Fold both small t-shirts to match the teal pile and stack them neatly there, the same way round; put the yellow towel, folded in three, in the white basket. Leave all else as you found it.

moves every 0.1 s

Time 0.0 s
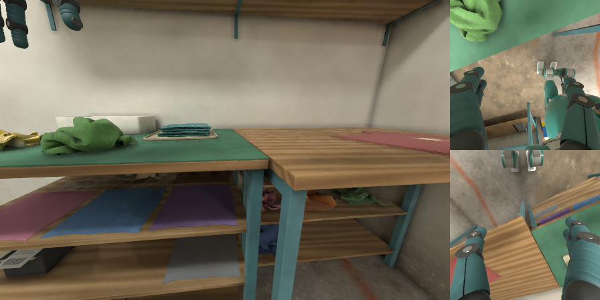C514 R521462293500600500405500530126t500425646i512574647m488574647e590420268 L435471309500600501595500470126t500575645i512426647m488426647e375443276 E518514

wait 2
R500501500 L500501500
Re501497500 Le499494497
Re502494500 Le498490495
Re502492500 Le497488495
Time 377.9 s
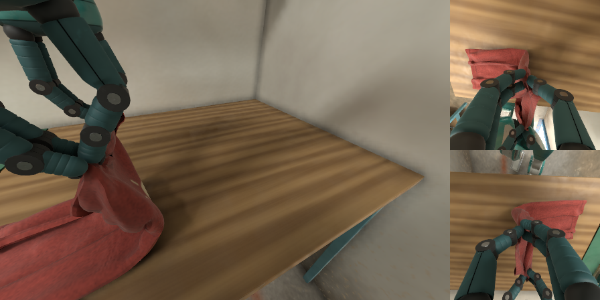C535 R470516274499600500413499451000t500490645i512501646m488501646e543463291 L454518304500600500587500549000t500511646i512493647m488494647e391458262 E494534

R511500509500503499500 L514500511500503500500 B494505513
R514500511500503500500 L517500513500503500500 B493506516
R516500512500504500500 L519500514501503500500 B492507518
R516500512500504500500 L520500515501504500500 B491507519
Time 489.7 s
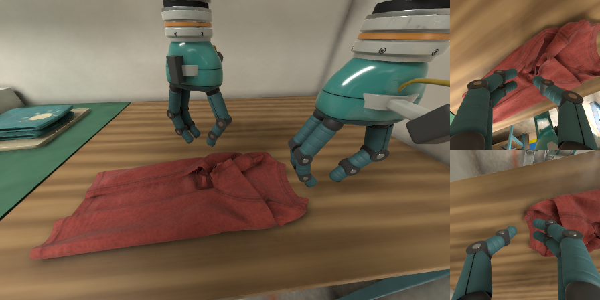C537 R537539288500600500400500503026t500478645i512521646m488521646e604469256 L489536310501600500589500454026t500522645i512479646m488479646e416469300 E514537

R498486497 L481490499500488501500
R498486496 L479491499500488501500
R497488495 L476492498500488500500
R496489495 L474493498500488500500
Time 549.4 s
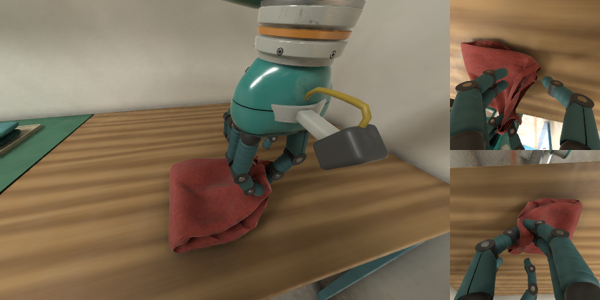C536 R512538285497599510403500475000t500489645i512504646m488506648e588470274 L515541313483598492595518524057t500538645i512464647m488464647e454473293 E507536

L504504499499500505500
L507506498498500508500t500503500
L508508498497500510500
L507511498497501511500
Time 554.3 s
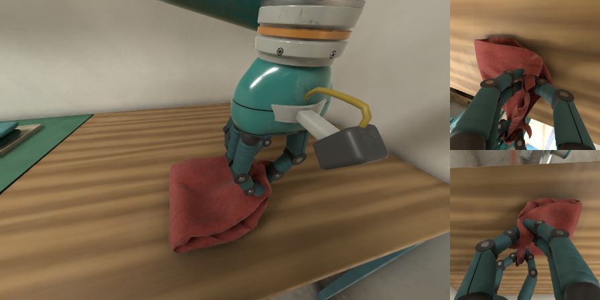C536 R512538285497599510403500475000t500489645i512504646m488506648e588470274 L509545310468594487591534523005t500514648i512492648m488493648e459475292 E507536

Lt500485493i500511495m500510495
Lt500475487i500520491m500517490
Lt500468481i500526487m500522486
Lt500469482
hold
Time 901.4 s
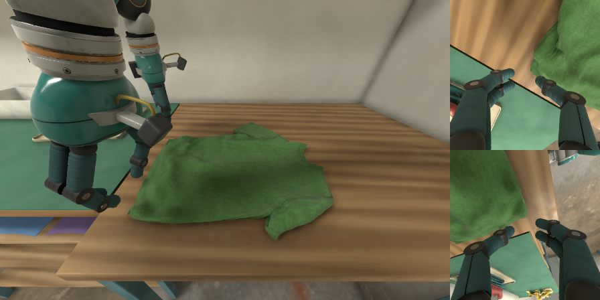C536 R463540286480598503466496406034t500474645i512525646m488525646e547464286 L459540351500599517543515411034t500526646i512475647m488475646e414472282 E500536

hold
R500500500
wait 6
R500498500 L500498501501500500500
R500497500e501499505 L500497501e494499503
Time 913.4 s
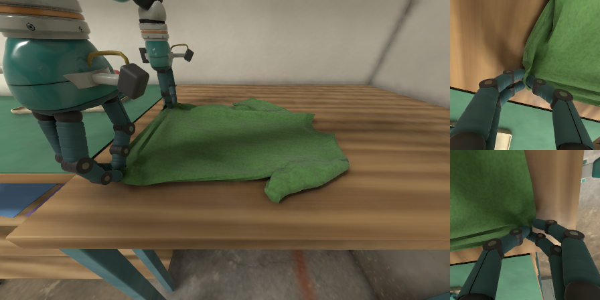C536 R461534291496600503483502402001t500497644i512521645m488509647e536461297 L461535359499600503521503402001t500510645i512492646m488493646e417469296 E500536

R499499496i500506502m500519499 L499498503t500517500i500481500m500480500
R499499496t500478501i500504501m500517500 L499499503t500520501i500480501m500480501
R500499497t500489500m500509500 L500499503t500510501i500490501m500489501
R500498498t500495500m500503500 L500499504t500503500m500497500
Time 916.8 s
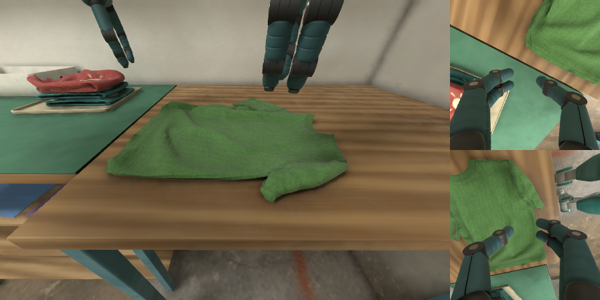C536 R518504294499600502472502404037t500473645i512526646m488526647e593443291 L441506351508599511540507409037t500528646i512473647m488474647e393455284 E500536

R539496504501501497500e531493481 L490495494499497499500
R540497504501501496500e529494480 L490496495499497499500
R540498504501502496500 L490496496500497499500
R540498504501502497500 L490496495500497499500
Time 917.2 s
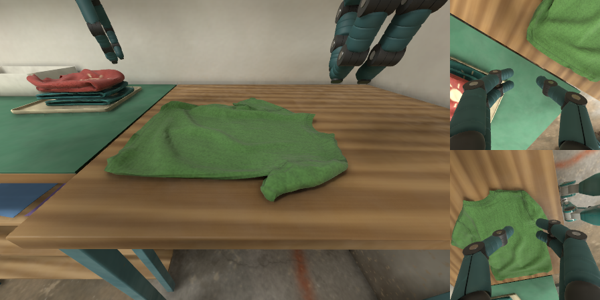C536 R535503296504600504471505405037t500473645i512526646m488526647e607440282 L437504349509599511545505411037t500528646i512473647m488474647e390454281 E500536

R540498503501501497500 L490496495499497499500
R540497503501501496500 L491496495499497499500
R540498503501501496500 L491497496499496499500
R541499503501501497500 L491498496500496498500
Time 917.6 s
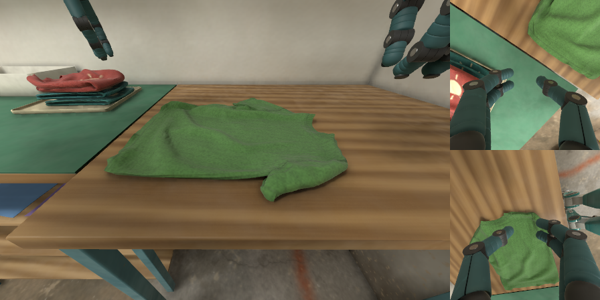C536 R553502297508600505469507405037t500473645i512526646m488526647e619440271 L433502347510599510549504413037t500528646i512473647m488474647e386454279 E500536

R541499503501501497500 L492498496500497498500
R541498503502501496500 L492498496500497499500
R541499503502501496500e516495470 L493498497499497499500
R541499503501501497500 L493498497499497499500
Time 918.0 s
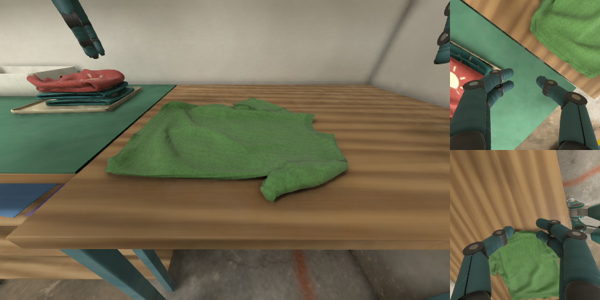C536 R571501298513599507468511406037t500473645i512526646m488526647e628439257 L430502346512599510553502415037t500528646i512473647m488474647e384453276 E500536

R537499503501501497500 L494499497500497499500
R531500502501501497500 L495500498500497499500
R523500502501501498500 L496500499
R517500502 L497500499
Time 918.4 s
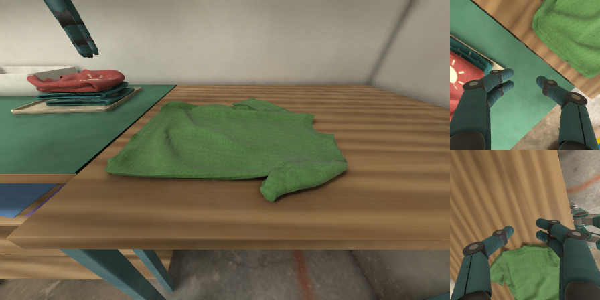C536 R584501299516598508467513406037t500473645i512526646m488526647e632438247 L427501345513599511557501418037t500528646i512473647m488474647e382453274 E500536

R509500501500500499500 L499500499500499500500
L499500500
hold
hold
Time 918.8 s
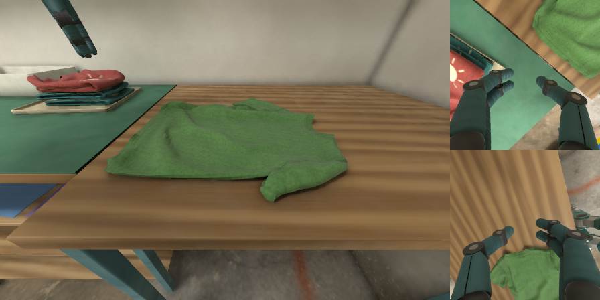C536 R587501300517598508467514406037t500473645i512526646m488526647e633438246 L427501345513599511557501418037t500528646i512473647m488474647e382453274 E500536

L500501500
R500501500 L501502500
R500502500e499493501 L501502500e502494499
Re498488501 L500502500499500500500e503489498
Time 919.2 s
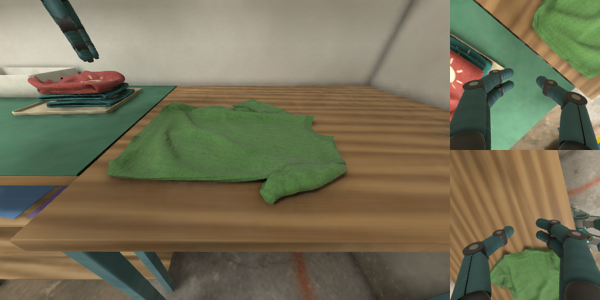C536 R587504299517598508468514406037t500473645i512526646m488526647e633440246 L427504344513599511557501418037t500528646i512473647m488474647e382455273 E500536

R500501500e497484501 Le504486497
Re497485502 Le505490497
Re496482501 L500500501e507486495
Re495483501 Le509487495
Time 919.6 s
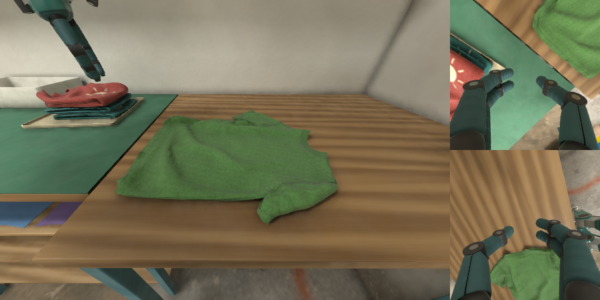C536 R587514298517598508467514406037t500473645i512526646m488526647e631443245 L427514343513599510557501418037t500528646i512473647m488474647e385459271 E500536

R500502499e495486500 L500502500e509489495
R500500499e495488499 Le509490495
Re495490498 L500500500e508492495
R500499500e496493498 L500498500501500500500e506494495
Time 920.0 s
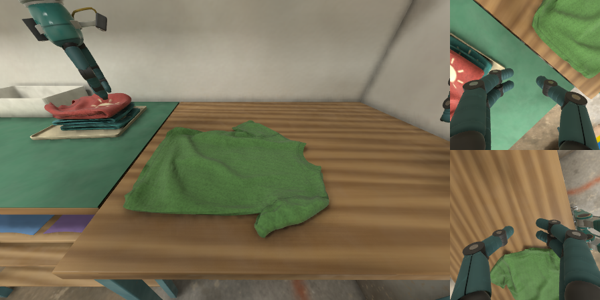C536 R587523298517598508467514406037t500473645i512526646m488526647e629446244 L427523343513599510557501418037t500528646i512473647m488474647e389463269 E500536

hold
L500501499
hold
hold
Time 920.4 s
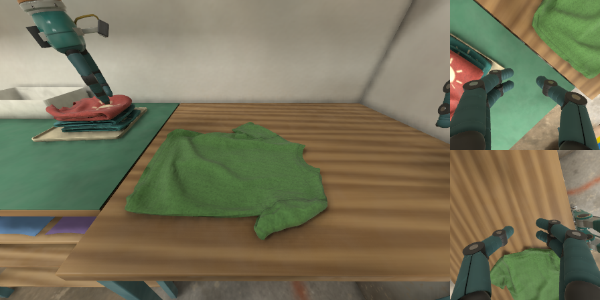C536 R587524298517598508467513406037t500473645i512526646m488526647e629447244 L427524343513599510557501418037t500528646i512473647m488474647e389464268 E500536

hold
R498499499 L501498499500498500500
R495500499 L503498497499495500500
R492500498500499501500 L504499495499491499500
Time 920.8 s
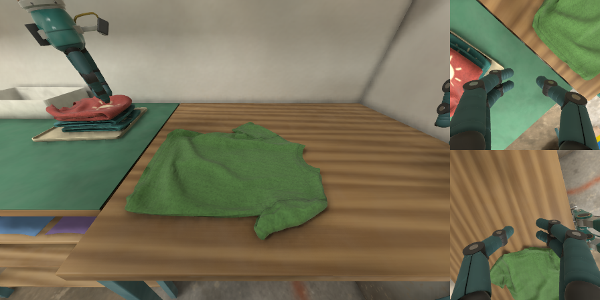C536 R585524298517598508468513406037t500473645i512526646m488526647e629447244 L428524342513599510561500421037t500528646i512473647m488474647e389463268 E500536

R490500497500498501500 L505499493499488499500
R488501497500497501500 L507499491498486500500
R487502497500497501500 L509500490498484500500
R486502496500497501500 L509500489498482499500
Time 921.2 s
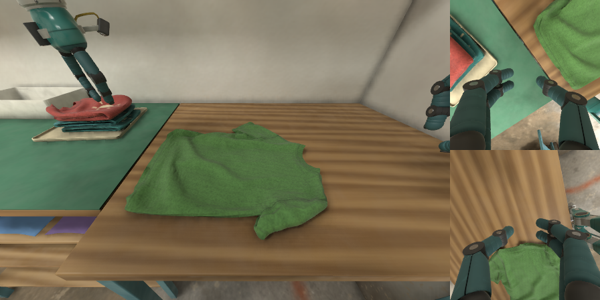C536 R580525296515598509471513405037t500473645i512526646m488526647e628447246 L431524338511599510577498436037t500528646i512473647m488474647e388463267 E500536

R486502496500497501500 L508500489498482499500
R486502496500497501500 L508500489498482499500
R486503496499498502500 L509500489498482499500
R486503496499498502500 L509500488498483500500
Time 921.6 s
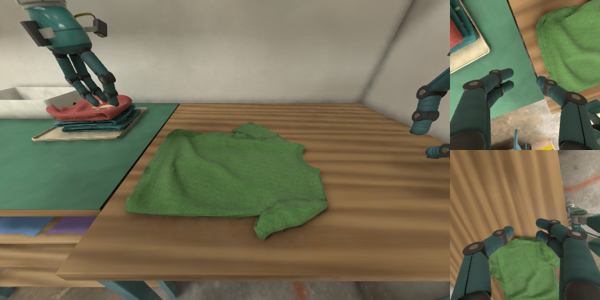C536 R574526294513599508475511404037t500473645i512526646m488526647e626448249 L434524333510599510591495459037t500528646i512473647m488474647e386462265 E500536

R486503496500497501500 L509500488498483500500
R486503497500497501500 L508500488498482499500
R486503497500497501500 L508500488498482499500
R486503497500497501500 L508501488498482499500
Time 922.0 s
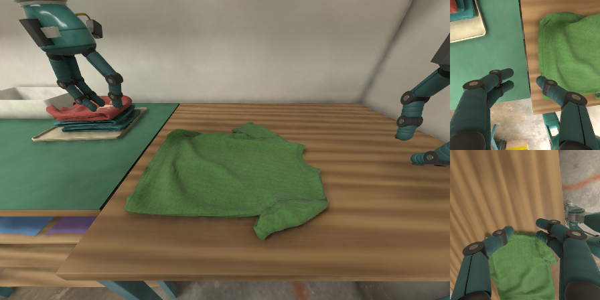C536 R568527293511599509479511403037t500473645i512526646m488526647e624449252 L438524328508599510599494484037t500528646i512473647m488474647e385461264 E500536

R486503496500497502500 L508501488498482499500
R486504496500497502500 L508501488497482500500
R487504497500497501500 L508501488497483500500
R487504497500497501500e493500508 L509501488498483499500
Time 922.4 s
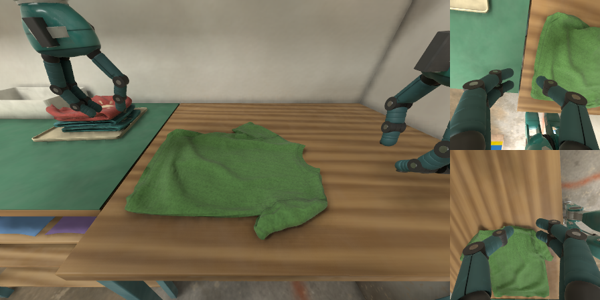C536 R562529292509599509483511402037t500473645i512526646m488526647e622451255 L441525323506599508599493511037t500528646i512473647m488474647e385461264 E500536

R487504497499497501500 L508501487498482499500
R486503497499497501500 L508501487498482499500
R487504496500498502500 L507502487498483500500
R487504497500498502500 L508502487499483500500
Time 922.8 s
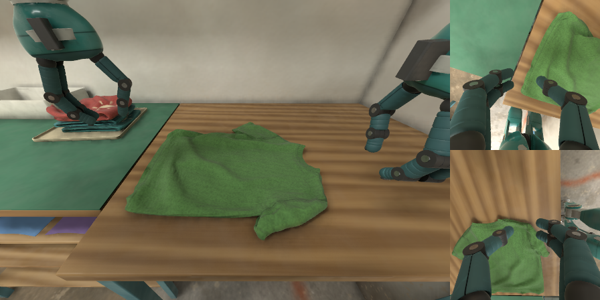C536 R556531290507599509486510401037t500473645i512526646m488526647e620452259 L445526317505600507593493536037t500528646i512473647m488474647e385461264 E500536

R487505497500498501500 L508502487499482499500e499496499
R487505497500498501500 L507503486499482499500
R487505496500498501500 L507504486500482499500
R487505497500498501500 L507506486500482499500
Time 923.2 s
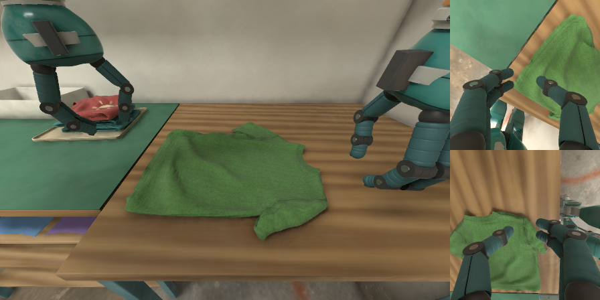C536 R551533289505599509489509401037t500473645i512526646m488526647e617453262 L448527311505600508580491560037t500528646i512473647m488474647e384460263 E500536

R487505497500498501500 L508507486499482499500
R488505497500498501500 L508507486499482499500
R488506497500498501500 L508508486500483500500
R488507497500498500500 L507509486500483500500
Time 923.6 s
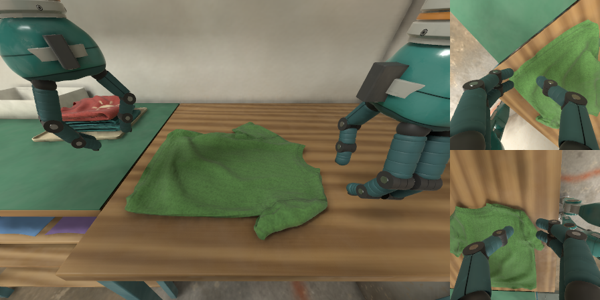C536 R545536287503600509492509401037t500473645i512526646m488526647e613456266 L451531305503600509562491578037t500528646i512473647m488474647e384462263 E500536

R487507497500498500500 L507509485500482499500
R487506498500498501500 L507510485500482499500
R488506498500497501500 L507511485499482499500
R488507497500497501500 L508511485499482499500
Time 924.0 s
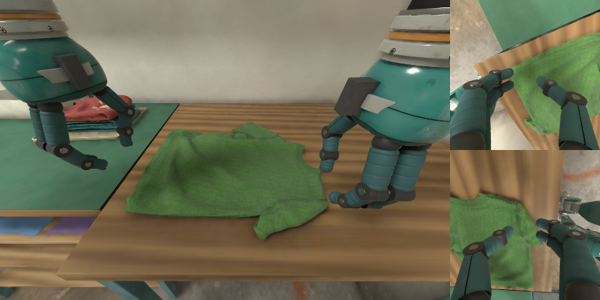C536 R540538286503600509496509401037t500473645i512526646m488526647e609458269 L454535299502600509539491592037t500528646i512473647m488474647e385464264 E500536

R488507497500498501500 L507511485500482499500
R488507497500498501500 L507512484500482500500
R488507498500498501500 L507512485500483500500
R489507498e491503506 L506511486499485499500e503505503
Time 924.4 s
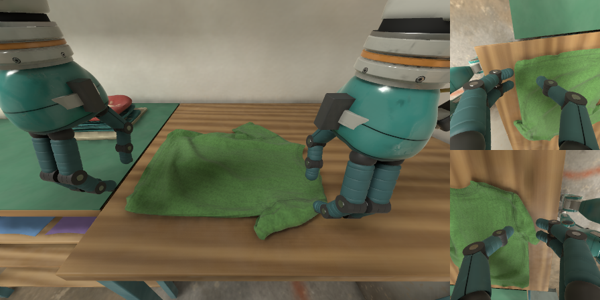C536 R535542285501600509499509400037t500473645i512526646m488526647e606461273 L457540292501600509514491599037t500528646i512473647m488474647e386468265 E500536

R491506498500499501500 L505509488499487499500
R493503499 L504506492500490500500
R496503499500499500500 L503506494500493500500
L501503497500496500500
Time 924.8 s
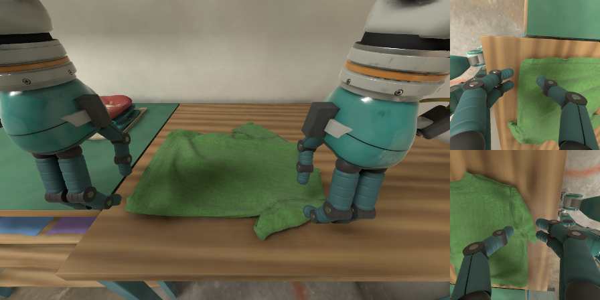C536 R532543285500600509500509400037t500473645i512526646m488526647e603462274 L459543289500600509501491600037t500528646i512473647m488474647e387470266 E500536

hold
hold
R500503499 L501502499
R501506498 L502505498
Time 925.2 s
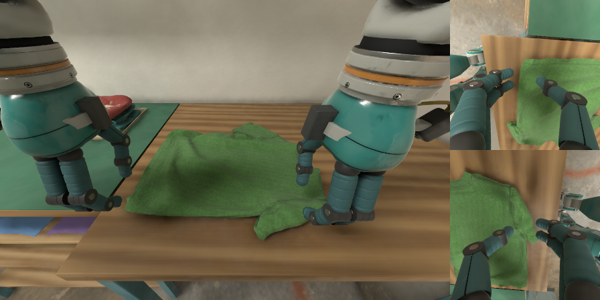C536 R532544285500600509500509400037t500473645i512526646m488526647e603463274 L459544288500600509500491600037t500528646i512473647m488474647e387470266 E500536

R502509497501499501500 L503509496
R503511496502498501500 L504512495501500500500
R503515496502498500500 L504516495
R502517497502498500500 L504518496501500500500
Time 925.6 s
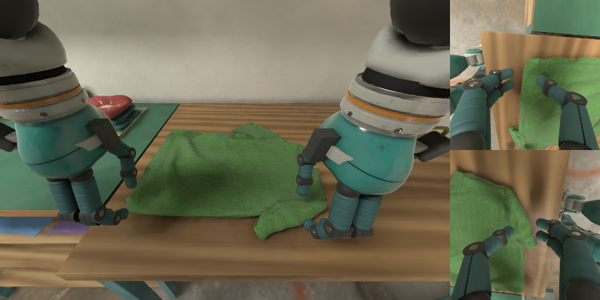C536 R533550283500599511502511401037t500473645i512526646m488526647e604466274 L460549287500600510500490600037t500528646i512473647m488474647e388474267 E500536

R501519498502499500500 L502519498501500500500
R501519498502499500500 L501519499
R500517499 L501517499
R500514500 L500514499
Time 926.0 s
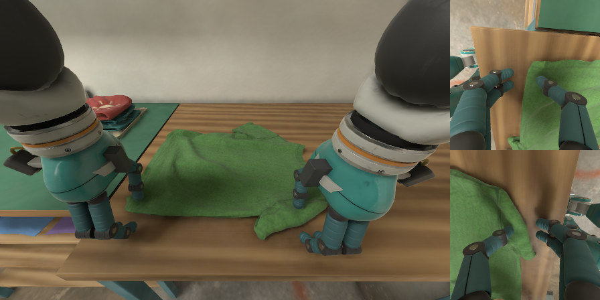C536 R533557283500599513504514401037t500473645i512526646m488526647e603471274 L461557286500599510500490599037t500528646i512473647m488474647e390479267 E500536

R500510500 L500511500
R500508500 L500508500
L500504500
hold
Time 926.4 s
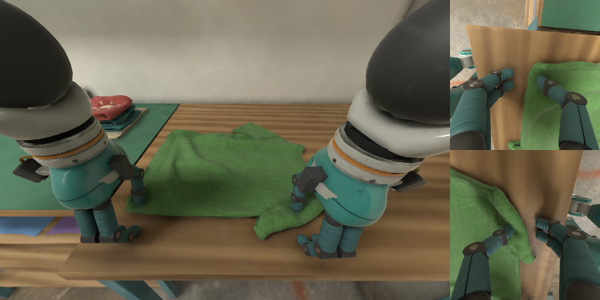C536 R533559283499599513504513401035t500473645i512525646m488525646e603473274 L461559286500599510500490599036t500528646i512474646m488475646e390481267 E500536

hold
Ri500502501
Rt500504500i500498501m500498501 Lt500496500i500503501m500503501
R500503503502501500500t500505500i500497501m500497501 L500502503502500500500t500495500i500504501m500504501
R500503504503501500500t500505500i500497501m500497501 L500502505t500495500i500504500
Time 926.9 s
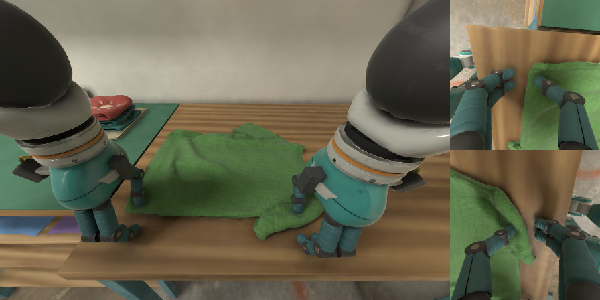C536 R533559283499599514503514401030t500476645i512523646m488523646e603473274 L461559286500599511500489599030t500524646i512476647m488477647e390481267 E500536

R500503505503500500500t500505500i500496501m500496501 L500502506503500500500t500495500i500505500m500505500
R500504506504500500500t500505500i500496501m500496501 L499502506503500500500t500495500i500505500m500505500
R500504506505500500500t500505500i500496500m500496500 L499502505504500500500t500495500i500505500m500505500
R501504505505500500500t500505500i500496500m500496500 L499502505504499500500t500495500i500505500m500505500
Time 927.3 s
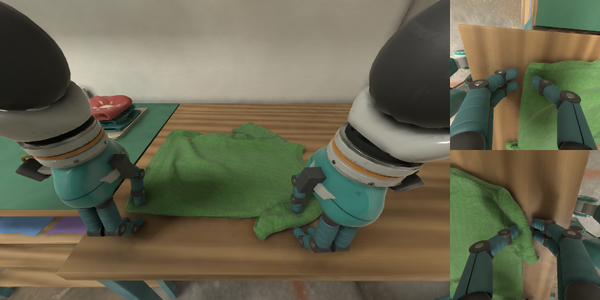C536 R533559284499598519504519402020t500482645i512518646m488518646e603474274 L461559288501599515500485599019t500518645i512482646m488482646e390482266 E500536

R501503506t500505500i500496501m500496501 L500502504504499500500t500495500i500504500m500504500
R501503506t500505500 L500502505505500500500t500495500i500504500m500504500
R501502506t500505500i500497501m500497501 L500502505504500500500t500495500i500504501m500504501
R501502505t500505500i500496501m500496501 L499501504502500500500t500495500i500503501m500503501
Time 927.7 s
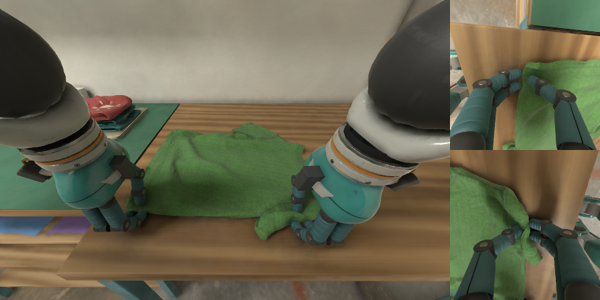C536 R533559286499598520504520402009t500488645i512514646m488514646e603474274 L461559289501598520500480598008t500512645i512487646m488487646e389482266 E500536

R501502505t500505500 L499501504t500495500i500503501m500503501
R500501504t500505500i500496500m500496500 L500501503501500500500t500495500i500504500m500504500
R500501503t500505500i500496500m500496500 L500501502t500495500i500505500m500505500
Rt500505500i500495500m500495500 Lt500495500i500505500m500505500
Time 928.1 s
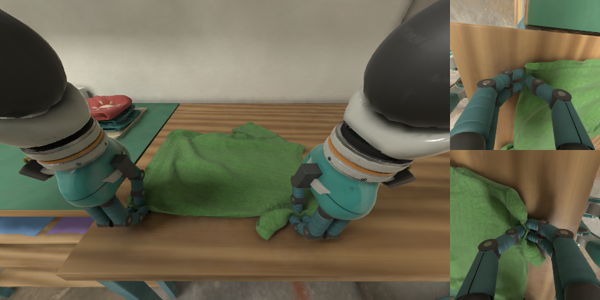C536 R533559287499598521504521402000t500493646i512509646m488509646e603474274 L461559290501598521500479598000t500507646i512492646m488492647e389482266 E500536

Rt500505500 Lt500495500i500504500m500505500
Rt500505500i500495500m500495500 Lt500494500i500505500m500505500
Rt500501500i500494500m500494500 Lt500498499i500506500m500506500
Rt500501499m500493499 Li500507499m500504499
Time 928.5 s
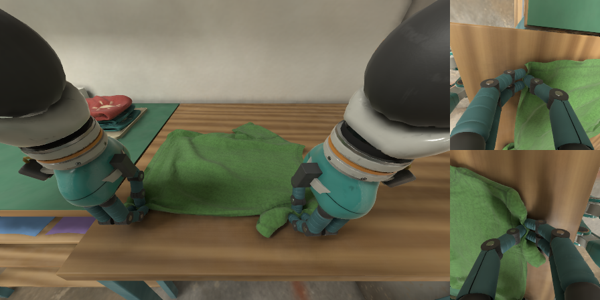C536 R533559287499598521504521402000t500493647i512507648m488507648e603474274 L461559290501598521500479598000t500507647i512494648m488493648e389482266 E500536

Ri500493499m500492499 Lt500491496i500506497m500506497
Rt500514493i500491495m500490495 Lt500479490i500512493m500513493
Rt500525487i500484491m500484491 Lt500470483i500519489m500520489
Rt500532481i500478487m500478487 Lt500469481i500521488m500523488
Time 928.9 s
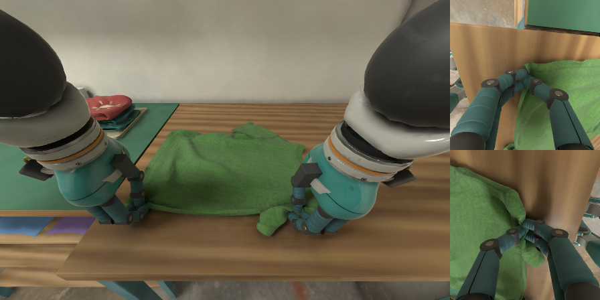C536 R533559287499598521504521402000t500494646i512505647m488505647e603474274 L461559290501598521500479598000t500505646i512496646m488493647e389482266 E500536

Lt500470481
hold
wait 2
R501500501 L500500501
R501499502 L500499502
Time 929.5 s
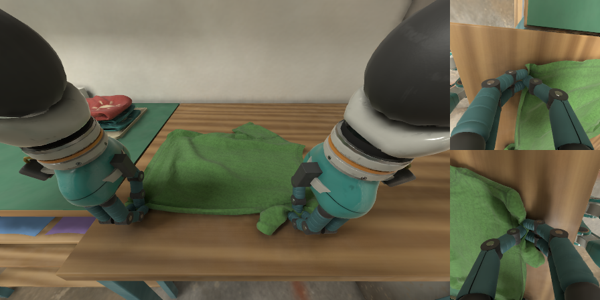C536 R533559287499598521504521402000t500495646i512505647m488505647e603474274 L461559290501598521500479598000t500504646i512496646m488493647e389482266 E500536

R500497505499501500500 L500497504e502494503
R500495507 L500495505499500500500
R500493508 L500494507
R499491509499500500500 L501494507499500500500
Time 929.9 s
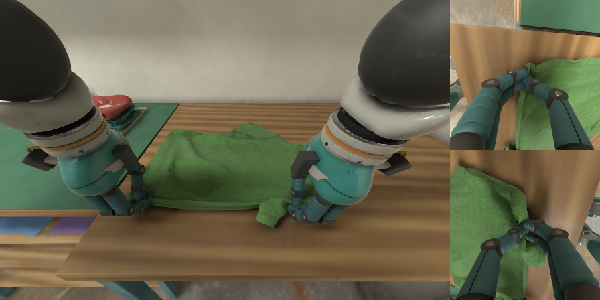C536 R533556290499598520503520402000t500495646i512505647m488505647e603472274 L461557293501598520500480598000t500504646i512497646m488493647e390480267 E500536

R499491509498501500500 L501494507499500500500
R500492509 L500494507498500500500
R500492509 L500494508
R500491510499500500500 L500493508499500500500
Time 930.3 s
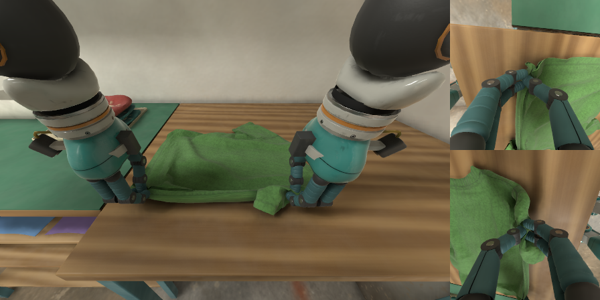C536 R533553294499598518502518402000t500495646i512505647m488505647e603469274 L461554296500598518500482598000t500504646i512497646m488493647e390478268 E500536

R500492510498501499500 L500493507498500500500
R500492510497501499500 L500493507497500500500
R499492509497500500500 L501494508497500500500
R499492510497500500500 L501494508497500500500
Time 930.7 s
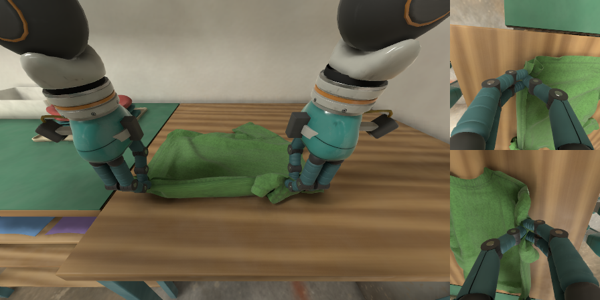C536 R533549298500599514501514401000t500495646i512505647m488505647e602466275 L461552299500599514500486599000t500504646i512497646m488493647e391476269 E500536

R500492510497501500500 L500494508497500500500
R500492509 L500493508498500500500
R500492510498500500500 L500493508498500500500
R500492510497500500500 L501493508497500500500
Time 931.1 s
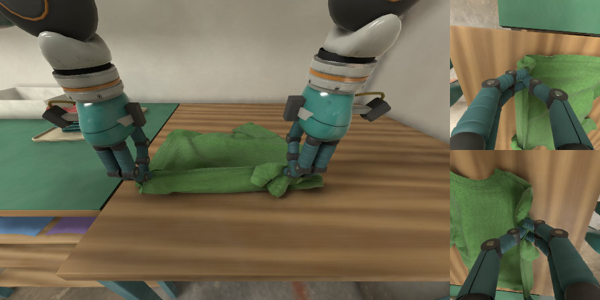C536 R533545302500599511501511401000t500495646i512505647m488505647e601464276 L461549302500599510500490599000t500504646i512497646m488493647e392474270 E500536

R499493508497501500500 L500494507497500500500
R500494507498501500500 L500495506498500500500
R500495505 L500497505
R500497504499500500500e498495501 L500498504499500500500
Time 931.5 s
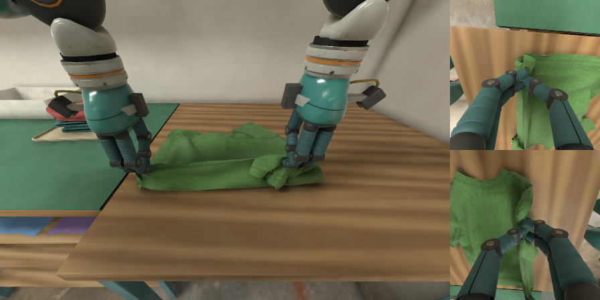C536 R533543305500600508500508400000t500495646i512505647m488505647e600463276 L462547305500600508500492600000t500504646i512497646m488493647e394473271 E500536

hold
hold
L500500500
hold
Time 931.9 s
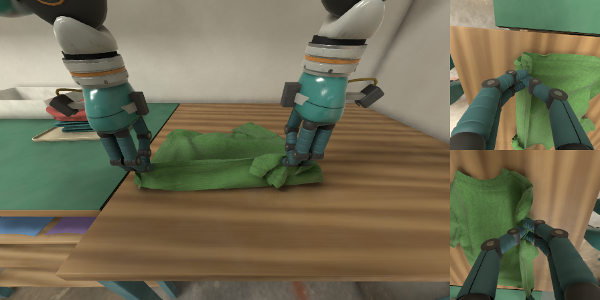C536 R533543305500600507500507400000t500495646i512505647m488505647e599462276 L462546305500600507500493600000t500504646i512497646m488493647e394473271 E500536

hold
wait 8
R500500502 L500501501
R500502504499500500500 L500502502499500500500
R500504505498500500500 L500503504
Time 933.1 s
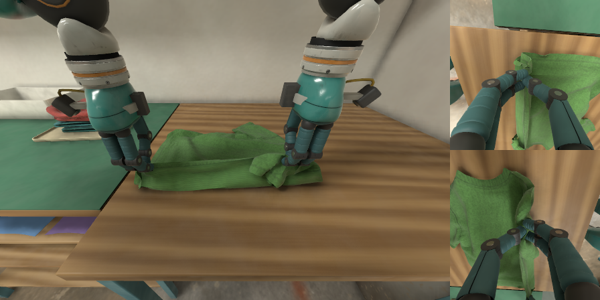C536 R533543306500600506500506400000t500495646i512505647m488505647e599462277 L461547306500600506500494600000t500503646i512497646m488493647e394473271 E500536

R500505507498500500500 L500504506498500500500
R500505509498500500500 L500504507498500500500
R500507510498500500500 L499505508498500500500
R500508511498500500500 L499506508497500500500
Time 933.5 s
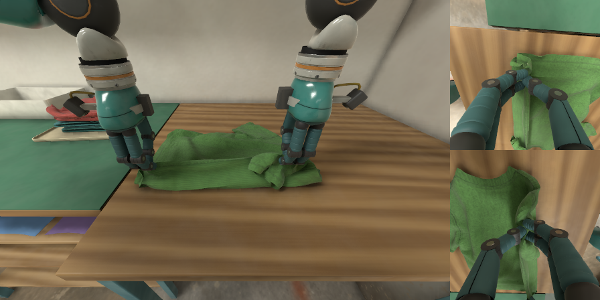C536 R533546310500600503500503400000t500495646i512505647m488505647e597464278 L461549309500600503500497600000t500503646i512497646m488493647e396474272 E500536

R500508511498500500500 L500506508497500500500
R500508511498500500500 L500505508498500500500
R501508510498500500500 L500506508498500500500
R500508510498500500500 L500506508498500500500
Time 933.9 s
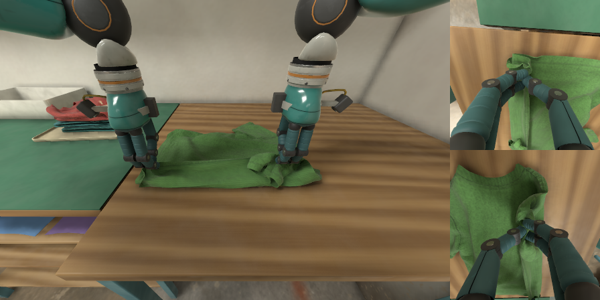C536 R533549314500600500500500400000t500495646i512505647m488505647e594467279 L461551312500600499500501600000t500503646i512497646m488493647e398476274 E500536

R500508510498500500500 L500506507498500500500
R500508510498500500500 L499506507498500500500
R500508509498500500500 L499507507498500500500
R501508508498500500500 L500506506
